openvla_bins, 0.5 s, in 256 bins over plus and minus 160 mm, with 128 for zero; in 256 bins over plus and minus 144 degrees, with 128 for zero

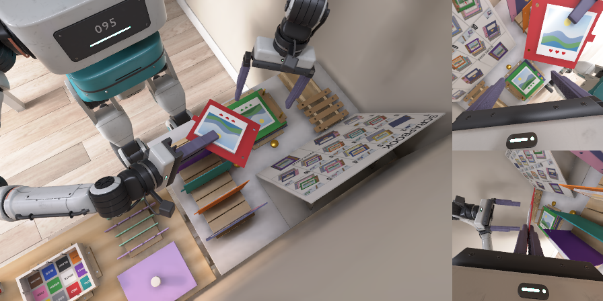R -35 -29 666, 69 -45 57, -31 53 79, 5. L 98 -135 730, -18 49 85, -98 -12 -14, 127. Base. Camera 859, 4 -33 -94

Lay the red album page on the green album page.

160 108 153 128 128 128 0 87 152 109 122 131 144 252 128 128 128
